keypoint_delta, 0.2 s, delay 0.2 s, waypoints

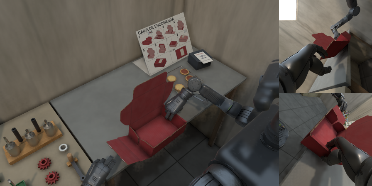R 168 960 773, -20 98 9, -73 -8 -68, 5, tips 14 34 124, 23 54 124, 7 54 123, -10 44 55, -22 42 51. L -132 910 468, 17 64 75, -52 71 -48, 40, tips 15 -19 124, 23 -73 125, 6 -73 125, -10 -40 66, -21 -39 59. Base. Camera 1838, 0 71 71, 100 0 0

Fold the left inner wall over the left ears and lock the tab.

R499507499498500495506501502t502517494i499496498m499496498r500500501l500500500 L501515502503496504496506497t500496500i500505500m500505500r500500500l500500500 B500501500
